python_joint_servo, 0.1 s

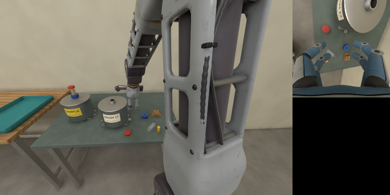R joints 20 7 126 2 26 7, 758 -164 254, 35 -11 -93, 81 -46 36, 68, tips 18 -46 147, 18 38 147, -18 38 147, -18 -38 147. Torso joints 358. Base. Head -42 31. Camera 297 130 613, 64 -57 -52, -67 -75 0
arm.servo_j([0.354, 0.122, 2.196, 0.038, 0.450, 0.121])
arm.gripper.move(0.068)
arm.move_thumb(0.018, -0.046, 0.147)
arm.move_index(0.018, 0.038, 0.147)
arm.move_middle(-0.018, 0.038, 0.147)
arm.move_ring(-0.018, -0.038, 0.147)
torso.move(0.358)
base.move(0.000, 0.000, 0.000)
head.move(-0.729, 0.542)

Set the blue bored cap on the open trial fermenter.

arm.servo_j([0.415, 0.265, 2.097, 0.014, 0.515, -0.252])
arm.gripper.move(0.070)
arm.move_thumb(0.018, -0.044, 0.147)
arm.move_index(0.018, 0.043, 0.147)
arm.move_middle(-0.018, 0.043, 0.147)
arm.move_ring(-0.018, -0.043, 0.147)
head.move(-0.727, 0.543)
